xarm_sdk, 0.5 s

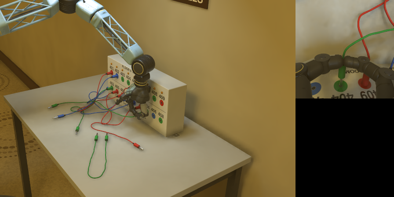R 770 -197 66, -4 17 -98, -20 96 17, 0, tips 0 -15 157, 30 120 161, 0 7 160, -30 117 163. Base. Camera 137 -1589 888, 40 81 -43, 90 -43 3
arm.set_servo_cartesian([769.7, -197.0, 65.9, 170.0, -0.5, -168.3])
arm.set_gripper_position(0)
arm.move_thumb(0.0, -14.5, 157.4)
arm.move_index(30.3, 119.7, 160.8)
arm.move_middle(0.0, 6.8, 159.6)
arm.move_ring(-30.3, 116.7, 163.3)
base.move(0.0, 0.0, 0.0)

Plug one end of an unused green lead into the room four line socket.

arm.set_servo_cartesian([777.5, -197.1, 71.7, 170.2, 7.8, -169.7])
arm.move_thumb(0.0, -11.5, 155.4)
arm.move_index(30.3, 123.7, 156.8)
arm.move_middle(0.0, 1.5, 156.6)
arm.move_ring(-30.3, 124.7, 157.3)
